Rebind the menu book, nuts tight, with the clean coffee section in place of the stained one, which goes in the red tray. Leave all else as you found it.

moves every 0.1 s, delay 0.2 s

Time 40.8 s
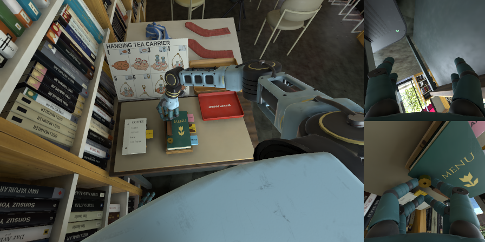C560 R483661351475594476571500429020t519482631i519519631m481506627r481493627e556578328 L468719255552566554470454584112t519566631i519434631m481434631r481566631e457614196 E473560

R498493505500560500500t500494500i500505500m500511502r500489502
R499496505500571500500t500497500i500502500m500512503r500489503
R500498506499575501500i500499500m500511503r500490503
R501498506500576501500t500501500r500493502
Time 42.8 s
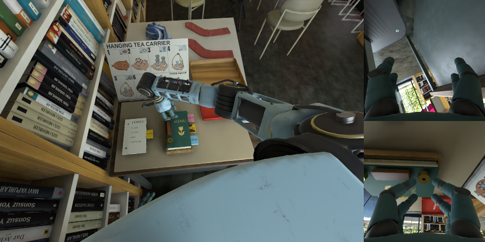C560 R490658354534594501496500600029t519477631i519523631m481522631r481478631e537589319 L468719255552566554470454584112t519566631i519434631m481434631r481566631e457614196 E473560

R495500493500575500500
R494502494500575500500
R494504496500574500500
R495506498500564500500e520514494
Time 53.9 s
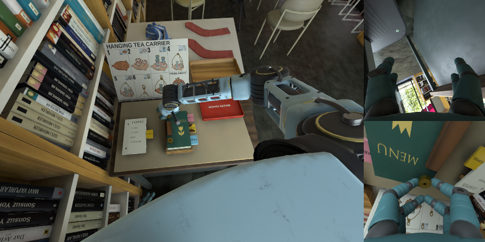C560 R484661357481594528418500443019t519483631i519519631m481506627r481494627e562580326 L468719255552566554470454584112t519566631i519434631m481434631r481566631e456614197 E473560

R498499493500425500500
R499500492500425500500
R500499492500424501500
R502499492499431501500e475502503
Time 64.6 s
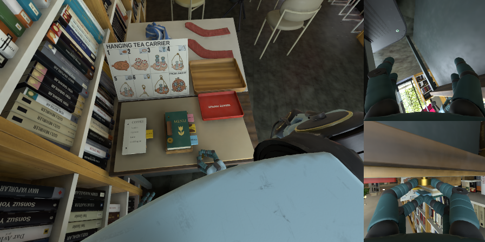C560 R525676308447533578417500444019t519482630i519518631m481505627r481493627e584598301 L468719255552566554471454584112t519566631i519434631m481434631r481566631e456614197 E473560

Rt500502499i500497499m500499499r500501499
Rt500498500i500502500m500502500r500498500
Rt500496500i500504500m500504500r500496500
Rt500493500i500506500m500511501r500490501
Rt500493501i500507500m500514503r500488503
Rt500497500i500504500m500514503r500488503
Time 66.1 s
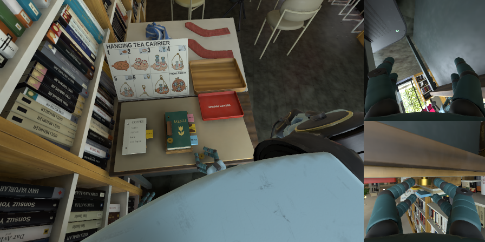C560 R525676308448534578417500444034t519475631i519526631m481525631r481475631e584597301 L468719255552566554471454584112t519566631i519434631m481434631r481566631e456614197 E473560

R496457502495505499500
R491458505487510497500e517474513
R485464509477518494500e511477515
R477472514465527492500e500482518
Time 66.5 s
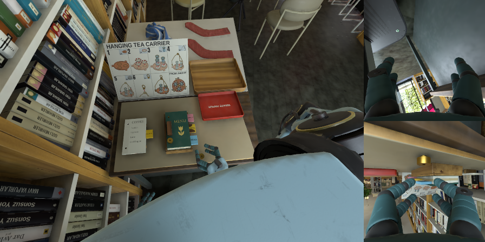C560 R525665308451537579415499447034t519475631i519526631m481525631r481475631e589592303 L468719255552566554471454584112t519566631i519434631m481434631r481566631e456614197 E473560

R471477518457534490500e488489521
R467479519451539490500e475494526
R467481516452544492500e464502525
R470485512461552498500e457512519
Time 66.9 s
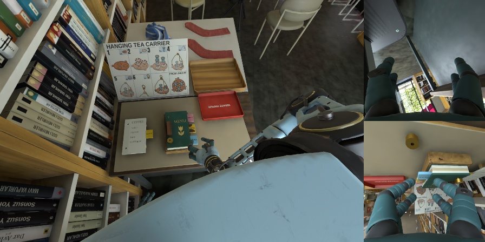C560 R518657314480570569403493478034t519475631i519526631m481525631r481475631e590586309 L467719255552566554471454584112t519566631i519434631m481434631r481566631e456614197 E473560

R475490508473560501500e455520509
R480495505486567502500
R484499502494570501500
R485501500498571500500
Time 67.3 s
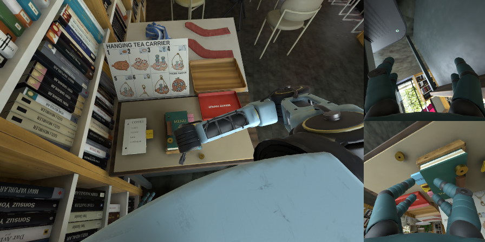C560 R509652318516593532413498549034t519475631i519526631m481525631r481475631e575590315 L468719255552566554471454584112t519566631i519434631m481434631r481566631e456614196 E473560

R485503500500570500500e466520490
R483503499500570500500e469506501
R482502499501570500500e474493512
R481502499501570500500e481485518
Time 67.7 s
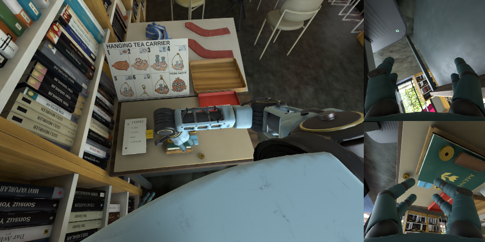C560 R505653318532594512466500594034t519475631i519526631m481525631r481475631e565597312 L468719255552566554470454584112t519566631i519434631m481434631r481566631e456614197 E473560

R480502500501571501500e488490511
R478501501501571501500e493500501
R478501501500569501500e497508493
R479501501500563501500
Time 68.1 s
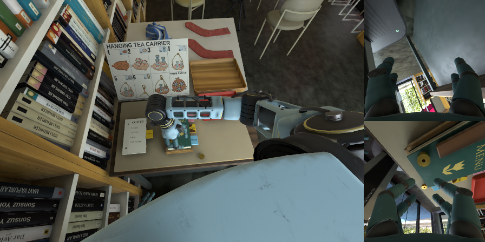C560 R499654317531594486544499590034t519475631i519526631m481525631r481475631e558595316 L468719255552566554470454584112t519566631i519434631m481434631r481566631e457614197 E473560

R482502501500553500500
R487501501500540500500
R491501500500526500500
R496500499500514500500
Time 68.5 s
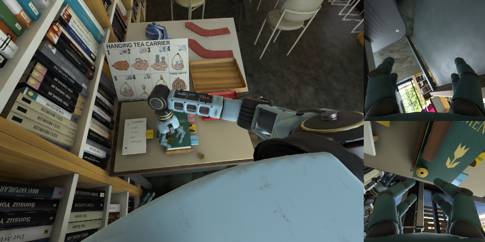C560 R491655317512594468594500535034t519475631i519526631m481525631r481475631e557598313 L468719255552566554470454584112t519566631i519434631m481434631r481566631e456614196 E473560

hold
hold
hold
R501504499t500501500i500498500m500499500r500501500
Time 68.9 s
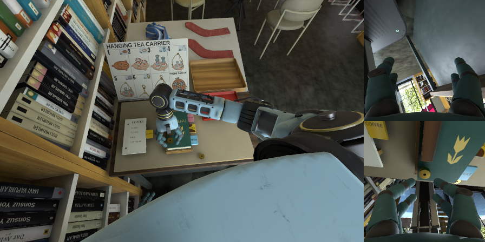C560 R490655317508594467597500524034t519475631i519526631m481525631r481475631e557599312 L468719255552566554470454584112t519566631i519434631m481434631r481566631e456614196 E473560

R501508499t500503500i500494499m500494499r500506499
R501513498501500501500t499500500i500499500m500499500r500501500
R500515498t500505499i500492498m500491498r500508498
R500515498t500499500i500501500m500502500r500498500
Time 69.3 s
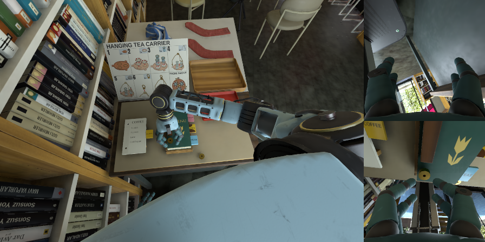C560 R490656317508594467597500524030t519477631i519523631m481522631r481477631e557599311 L468719255552566554470454584112t519566631i519434631m481434631r481566631e456614196 E473560

R501512498
R501507499500500500500t500498501
Rr500498501
hold
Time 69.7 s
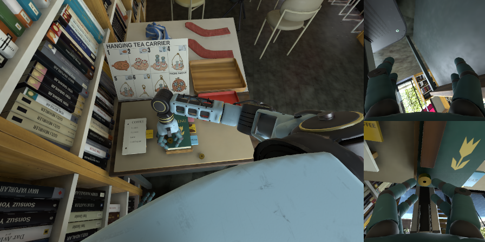C560 R490661317508594467597500524029t519477631i519522630m481522631r481478630e557600310 L468719255552566554470454584112t519566631i519434631m481434631r481566631e456614196 E473560

hold
R500499500
hold
R500500500
R500500500
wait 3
Rt500506500i500490501m500490501r500511500
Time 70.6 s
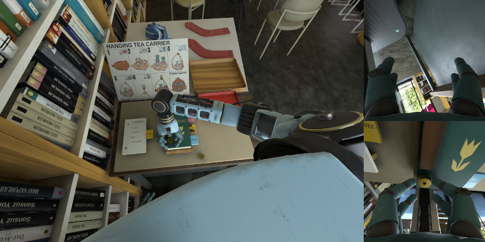C560 R490662317508594467597500524030t519476631i519523631m481523631r481476631e557600310 L468719255552566554470454584112t519566631i519434631m481434631r481566631e456614196 E473560

R501500499500499500500
R501500499500498500500t500506500i500495500m500493500r500506500
Rt500502499m500498499
R500500499500498500500t500512495i500482492m500485493r500515493
Rt500522490i500467483m500471484r500529484
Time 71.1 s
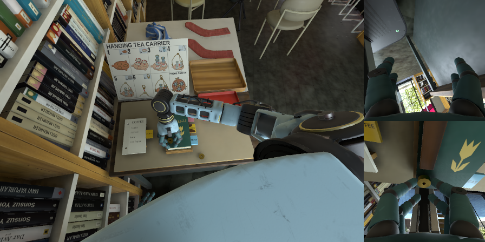C560 R490662317508594467597500525022t519480632i519519632m481515631r481485631e557600310 L468719255552566554470454584112t519566631i519434631m481434631r481566631e456614196 E473560

R500500499500498500500t500528485i500459473m500464475r500536474
R501499500500497500500t500527486m500473481r500527480
R501499500500493500500t500527486i500459473r500527480
R502499500500487500500r500527481
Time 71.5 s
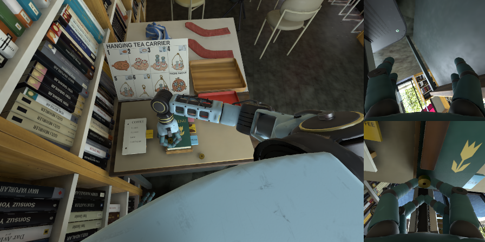C560 R490662317509594467596500527018t519483630i519517631m481505627r481495627e557600310 L468719255552566554470454584112t519566631i519434631m481434631r481566631e456614196 E473560

R502499500501478500500
R503499500501470500500
R504499501500460500500
R505499502500452500500e487489512
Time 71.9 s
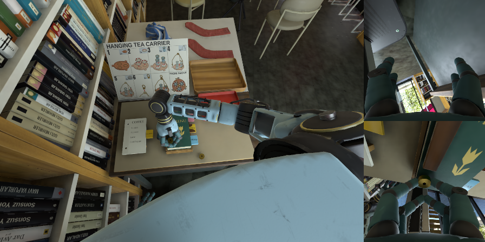C560 R490662317514594470591500542018t519483630i519517631m481505627r481495627e555599311 L468719255552566554470454584112t519566631i519434631m481434631r481566631e456614196 E473560

R505499504500441500500e486487513
R505499505500433500500e488486514
R503499507500428499500e490486513
R502499507500428499500e495486512
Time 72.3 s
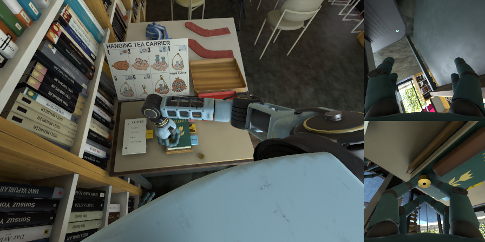C560 R492662319528594483553499585018t519483630i519517631m481505627r481495627e551596314 L468719255552566554470454584112t519566631i519434631m481434631r481566631e457614196 E473560

R501499506500438499500e499487511
R501499505500451500500
R501499503500470500500
R501499501500485500500
